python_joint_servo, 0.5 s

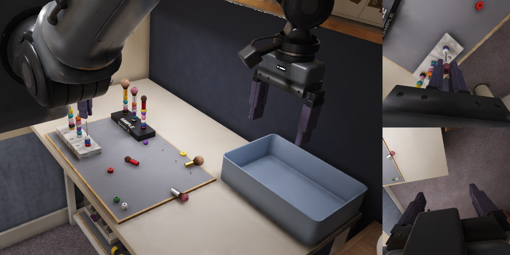R joints 3 132 6 126 -68 38 135, 344 -408 485, 0 0 -100, 0 -100 0, 94. L joints 89 73 -118 124 -66 -16 -102, 321 353 168, 0 0 -100, -87 -50 0, 16. Torso joints 687. Base. Camera -151 -746 792, 57 66 -49, 78 -62 7
right.servo_j([0.044, 2.302, 0.105, 2.195, -1.192, 0.659, 2.349])
right.gripper.move(0.094)
left.servo_j([1.547, 1.270, -2.052, 2.172, -1.146, -0.283, -1.775])
left.gripper.move(0.016)
torso.move(0.687)
base.move(0.000, 0.000, 0.000)

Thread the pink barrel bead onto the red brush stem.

right.servo_j([0.043, 2.302, 0.104, 2.196, -1.191, 0.657, 2.350])
left.servo_j([1.457, 1.206, -2.107, 2.073, -1.006, -0.330, -1.836])
left.gripper.move(0.013)
